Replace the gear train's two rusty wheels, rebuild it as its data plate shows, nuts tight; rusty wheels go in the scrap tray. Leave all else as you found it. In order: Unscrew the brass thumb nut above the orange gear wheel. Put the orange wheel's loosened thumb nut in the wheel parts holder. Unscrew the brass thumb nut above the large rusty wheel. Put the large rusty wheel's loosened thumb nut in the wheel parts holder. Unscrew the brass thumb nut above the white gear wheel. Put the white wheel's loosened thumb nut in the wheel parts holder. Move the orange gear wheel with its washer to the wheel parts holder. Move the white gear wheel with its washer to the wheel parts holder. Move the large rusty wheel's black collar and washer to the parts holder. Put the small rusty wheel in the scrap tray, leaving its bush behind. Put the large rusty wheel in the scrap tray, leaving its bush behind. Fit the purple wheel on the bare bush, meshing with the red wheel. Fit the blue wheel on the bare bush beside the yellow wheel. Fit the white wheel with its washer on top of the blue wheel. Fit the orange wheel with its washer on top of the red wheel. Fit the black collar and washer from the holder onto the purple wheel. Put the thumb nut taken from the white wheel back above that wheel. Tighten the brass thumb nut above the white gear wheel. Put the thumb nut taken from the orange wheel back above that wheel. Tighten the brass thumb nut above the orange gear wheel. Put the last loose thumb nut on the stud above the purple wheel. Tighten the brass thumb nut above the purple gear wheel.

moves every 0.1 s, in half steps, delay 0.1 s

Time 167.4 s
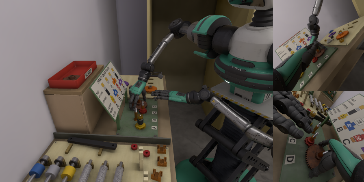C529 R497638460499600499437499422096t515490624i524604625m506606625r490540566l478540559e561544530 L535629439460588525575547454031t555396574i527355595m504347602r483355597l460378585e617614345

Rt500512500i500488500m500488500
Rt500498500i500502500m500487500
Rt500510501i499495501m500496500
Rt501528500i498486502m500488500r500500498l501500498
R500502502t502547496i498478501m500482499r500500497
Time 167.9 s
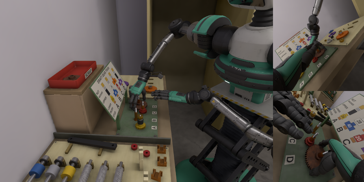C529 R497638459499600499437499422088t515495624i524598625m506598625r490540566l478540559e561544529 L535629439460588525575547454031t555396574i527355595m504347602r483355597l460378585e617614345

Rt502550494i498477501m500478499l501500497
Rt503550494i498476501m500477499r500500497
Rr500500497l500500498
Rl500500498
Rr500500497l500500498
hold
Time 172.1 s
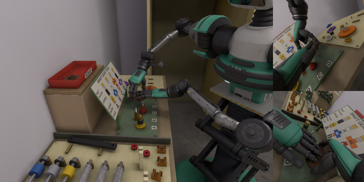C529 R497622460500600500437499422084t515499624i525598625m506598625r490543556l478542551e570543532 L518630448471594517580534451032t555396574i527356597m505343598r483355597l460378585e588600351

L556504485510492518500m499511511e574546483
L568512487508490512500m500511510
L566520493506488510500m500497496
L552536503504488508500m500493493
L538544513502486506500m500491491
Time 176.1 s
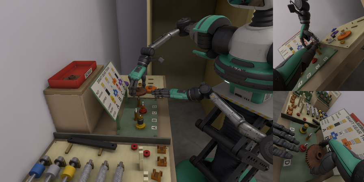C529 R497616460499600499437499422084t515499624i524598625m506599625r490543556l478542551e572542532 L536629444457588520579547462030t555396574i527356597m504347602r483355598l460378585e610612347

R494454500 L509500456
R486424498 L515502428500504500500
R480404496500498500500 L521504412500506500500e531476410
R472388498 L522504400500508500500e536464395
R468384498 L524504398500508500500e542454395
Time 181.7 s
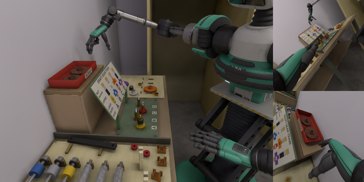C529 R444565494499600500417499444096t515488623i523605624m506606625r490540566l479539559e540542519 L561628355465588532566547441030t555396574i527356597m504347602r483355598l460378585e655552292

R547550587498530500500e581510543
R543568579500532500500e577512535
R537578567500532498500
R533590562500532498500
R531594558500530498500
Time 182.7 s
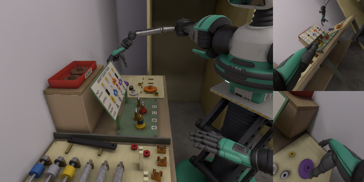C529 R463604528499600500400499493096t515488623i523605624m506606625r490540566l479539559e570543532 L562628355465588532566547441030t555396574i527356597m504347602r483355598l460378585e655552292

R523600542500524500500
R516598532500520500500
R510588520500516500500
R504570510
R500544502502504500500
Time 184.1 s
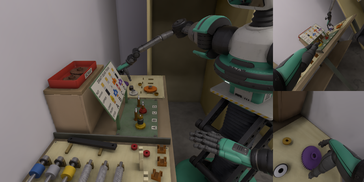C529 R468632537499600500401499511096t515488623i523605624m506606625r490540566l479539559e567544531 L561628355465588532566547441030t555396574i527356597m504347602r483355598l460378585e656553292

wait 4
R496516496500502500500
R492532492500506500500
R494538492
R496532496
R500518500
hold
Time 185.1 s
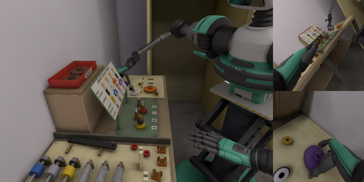C529 R467638536499600500401499514096t515488623i523605624m506606625r490540566l479539559e562545530 L561628355465588532566547441030t555396574i527356597m504347602r483355598l460378585e656553292

R502502502
Rt500507501i500493501m500497500
R500504500t500513501i500488501m500491500
R500504500t500516501i500485501m500488500
Rt500508501i500487500m500487500
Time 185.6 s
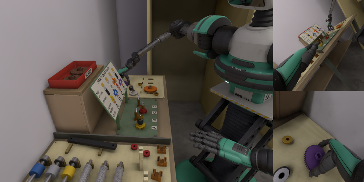C529 R467639536499600500401499514093t515494624i523598625m506605625r490540566l479539559e562545530 L562628355465588532566547441030t555396574i527356597m504347602r483355598l460378585e656553292

Rt500500501i500500501m500486501
Rt500502501i500497501m500497501
Rt500518502i499493501m500496501r500500499l500500499
Rt501531501i499486501m500491501r500500497l500500497
Rt502539499i499482501m500485500l501500497
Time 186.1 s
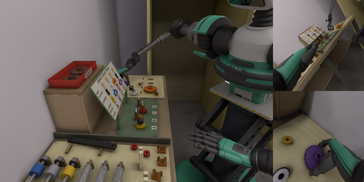C529 R466638536499600501401498514087t515494624i524596625m506598625r490540566l479539559e562545530 L562628355465588532566547441030t555396574i527356597m504347602r483355598l460378585e656553292

Ri499481501m500484500r500500497
Rt502536499r500500497l501501498
Ri499480501l501501498
Rt502535498r500500497l500500498
Rr500501497l500500498
hold
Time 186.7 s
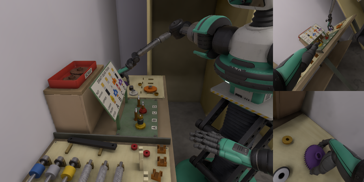C529 R467638536499600501401499514085t515497625i524597625m507598625r490540560l479540554e562545530 L562628355465588532566547441030t555396574i527356597m504347602r483355598l460378585e656553292

R502502500r500501497l500501498
R502498500e506504502
R500494500e508504502
R500490500i498480501r500501499l500501499
R500482500
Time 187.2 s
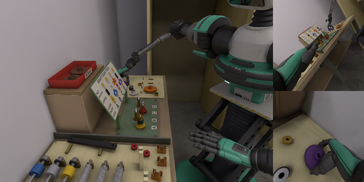C529 R467638536499600501401499514084t515498624i524597625m507598625r490541557l478541552e563546530 L561628355465588531566547441030t555396574i527356597m504347602r483355598l460378585e655552292

R500476498
R500478498t503535498m499484499r499501499
R500484498
R500490500
hold
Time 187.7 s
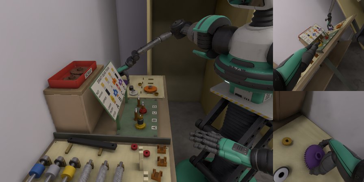C529 R467635536500600500401499514084t516497624i523597625m506598625r490542556l478542551e564545530 L561628355465588531566547441030t555396574i527356597m504347602r483355598l460378585e655552292

hold
R502476500
R504452498500498500500t500535499r500501500
R514426486500490500500
R530414470500480500500
R553424445500470502500e572490509
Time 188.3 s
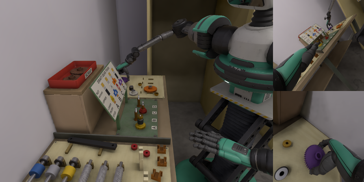C529 R468626534500600500400500510085t515497624i523597625m506598625r490543556l478542551e571543532 L561628355465588531566547441030t555396574i527356597m504347602r483355598l460378585e655552292

R571444427500464500500e582494507
R583470415498460500500
R585480411498458500500
R589492411498456500500
R585490407500454500500e560500491
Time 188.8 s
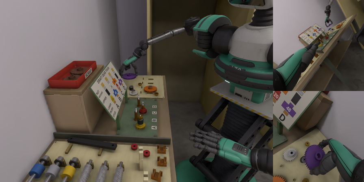C529 R484616518499600500402499482085t515497624i523596625m506598625r490543556l478542551e587541533 L561628355465588532566547441030t555396574i527356597m504347602r483355598l460378585e655552292

R579490403500454498500e548504491
R566490395498454498500e534504495
R546488389498454498500e502504500
R526488382498456500500
R502488378500458500500
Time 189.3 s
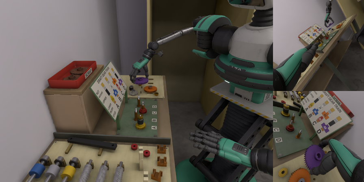C529 R501614494499600500416499446085t515497624i523596625m506598625r490543556l478542551e597541531 L561628355465588532566547441030t555396574i527356597m504347602r483355598l460378585e655552292

R484486378500462500500
R474492384500466498500
R476500394498472500500e400514498
R483514428498480500500e426512495
R491522462e456508495
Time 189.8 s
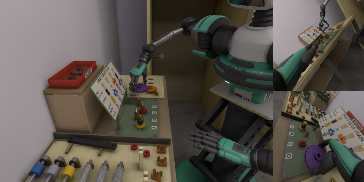C529 R498613464500600500437500423085t515497624i523596625m506598625r490543556l478542551e577542532 L561628355465588531566547441030t555396574i527356597m504347602r483355598l460378585e655552292

R498518488500496500500e480506496
hold
hold
hold
hold
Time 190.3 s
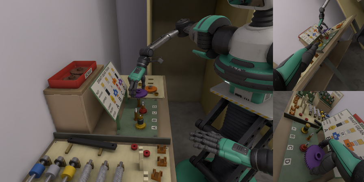C529 R497617459500600499441500419085t515497624i523597625m506598625r490543556l478542551e570544532 L561628355465588532566547441030t555396574i527356597m504347602r483355598l460378585e655552292

R500500500
R500504500
R502512500
R502520500
R502524500
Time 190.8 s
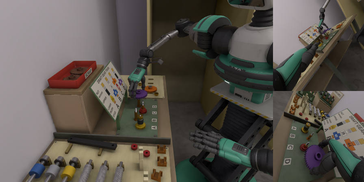C529 R497619459500600499441499419085t515497624i523596625m506598625r490543556l478542551e570544532 L561628355465588532566547441030t555396574i527356597m504347602r483355598l460378585e656552292

R502524500
R502518500
R502512500
R498506500
R498504500
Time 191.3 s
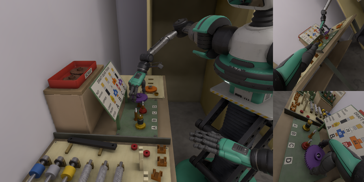C529 R497625459500600499441499419085t515497624i523597625m506598625r490543556l478542551e568544531 L561628355465588532566547441030t555396574i527356597m504347602r483355598l460378585e655552292

R498504500
R500502498
hold
hold
R502496500
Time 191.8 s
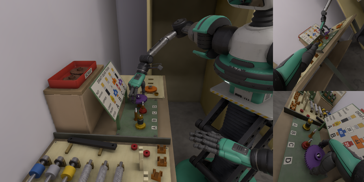C529 R497626459500600499441499419085t515497624i523597625m506598625r490543556l478542551e566544531 L561628355465588532566547441030t555396574i527356597m504347602r483355598l460378585e655552292

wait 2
R500510500
R500524500
R502538500
R500538500
R502532500
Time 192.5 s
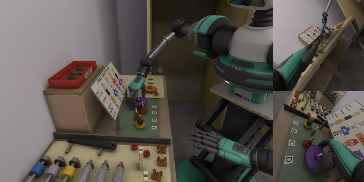C529 R497632459500600499441500419085t515497624i523597625m506598625r490543556l478542551e564544530 L561628355465588532566547441030t555396574i527356597m504347602r483355598l460378585e655552292

R500522498t501527500i500485501m500488500
R502512500t500509501i500495501m500496500
R500502500t500499500i500501500m500501500
Rt500499500m500501500
Rt500499500i500502500m500502500
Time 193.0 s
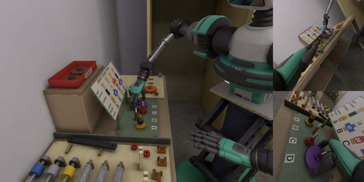C529 R497637459500600499441499419088t515495624i524598625m506599625r490543556l478542551e561544530 L561628355465588532566547441030t555396574i527356597m504347602r483355598l460378585e655552292

Rt500499500i500503500m500503500
Rt500496500i500506500m500506500r500499501l500499501
Rt500493499i500507499m500506500r500500503l500500503
Rr500499504l500499503
Rt500498499r500499503l501498506
Rr500497504
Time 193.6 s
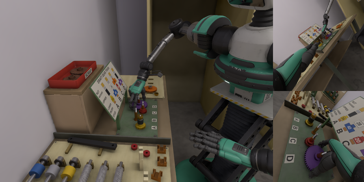C529 R497636459500600499441499419096t515488623i524606624m506606625r490543559l478541553e561544530 L561628355465588532566547441030t555396574i527356597m504347602r483355598l460378585e655552292

Ri500499500r500498504l500500503
Rl501500502
Rr500500502
Rr500500502l501500501
Rr500500502l500500501
hold
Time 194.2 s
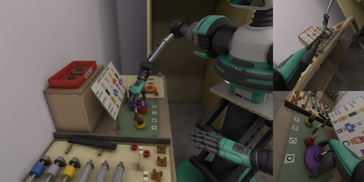C529 R497637459500600500441499419096t515488623i524605624m506606625r490540565l479539559e561544530 L561628355465588532566547441030t555396574i527356597m504347602r483355598l460378585e655552292

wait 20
R500478500
R502454500t500507502i500493501m500497500e530498510
R502422500m500495500e544498511
R502402506500502500500i500495501m500495500e552498511
R508404530500514500500m500499500
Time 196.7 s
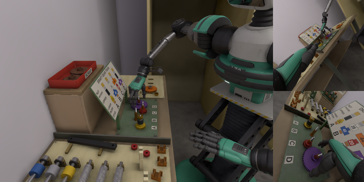C529 R497628459500600499441499420094t515492624i524600625m506603625r490540566l478539560e566544531 L561628355465588532566547441030t555396574i527356597m504347602r483355598l460378585e655552292

R515420560500528500500m500497500
R523454592500540500500
R526478610500548498500
R516496618500556498500e594486491
R500502618500560498500e574494491
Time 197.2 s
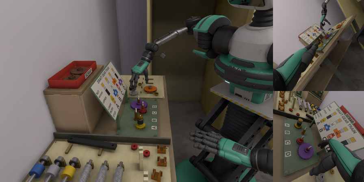C529 R501612475499600500423499437089t515495625i524599625m506599625r490540566l478539560e588540532 L562628355465588532566547441030t555396574i527356597m504347602r483355598l460378585e655552292

R470504610500562500500e530500496
R441502599500564500500e488506502
R415502583500566500500e448516509
R399502568502566500500e422524511
R389498560502566500500e402526507
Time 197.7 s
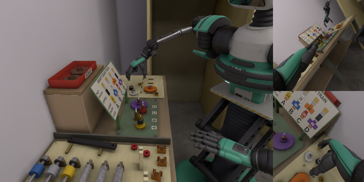C529 R493612502500600499401500485089t515495625i524599625m506599625r490540566l478539560e593541532 L562628355465588532566547441030t555396574i527356597m504347602r483355598l460378585e655553292

R389500556502564500500
R389500554502562502500
R389498554502558502500
R391498552502552502500
R399498548502544500500
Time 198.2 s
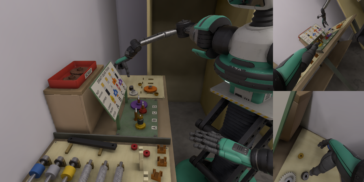C529 R466613516500600500408500538089t515495625i524599625m506599625r490540566l478539560e569545531 L561628355465588532566547441030t555396574i527356597m504347602r483355598l460378585e655552292

R421500535502530500500
R444500523502518500500
R470498512502510502500
hold
hold
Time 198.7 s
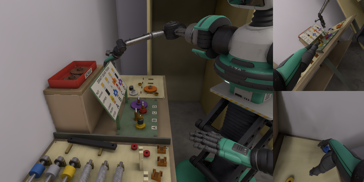C529 R449613525500600500420500560089t515495625i524599625m506599625r490540566l478539560e551546526 L561628355465588532566547441030t555396574i527356597m504347602r483355598l460378585e655552292

R500500498
hold
hold
hold
B497496500
B492489500
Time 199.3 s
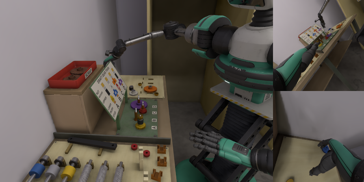C529 R448613525499600501420499560089t515495625i524599625m506599625r490540566l478539560e551546526 L561628355465588532566547441030t555396574i527356597m504347602r483355598l460378585e655552292

B486480500
B481473500
B477467501
B474463501
B473460501
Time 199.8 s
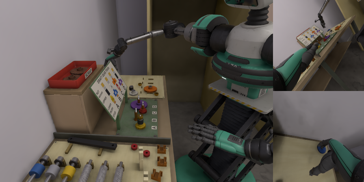C529 R450613537499600501420499560089t515495625i524599625m506599625r490540566l478539560e552546538 L563628367465588532566547441030t555396574i527356597m504347602r483355598l460378585e657552304

B472460500
B473462500
B475466500
B480471501
L500500496 B484477501
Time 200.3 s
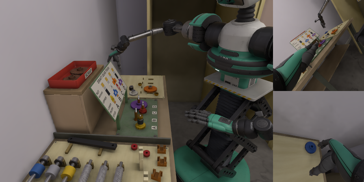C529 R452613560499600500420499560089t515495625i524599625m506599625r490540566l478539560e555546561 L566628391465588531566547441030t555396574i527356597m504347602r483355598l460378585e660552327

B490485500
hold
hold
hold
hold
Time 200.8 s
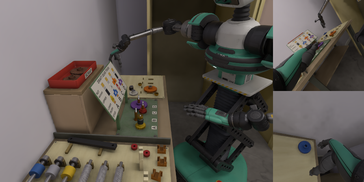C529 R453613568499600500420499560089t515495625i524599625m506599625r490540566l478539560e556546569 L567628399465588531566547441030t555396574i527356597m504347602r483355598l460378585e661552335

hold
hold
hold
hold
hold
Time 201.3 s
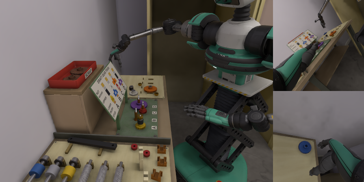C529 R453613568499600501420499560089t515495625i524599625m506599625r490540566l478539560e556546569 L567628398465588531566547441030t555396574i527356597m504347602r483355598l460378585e661552335

R486496502
R468496504
R444498507
R430508507
R428532507500500500500
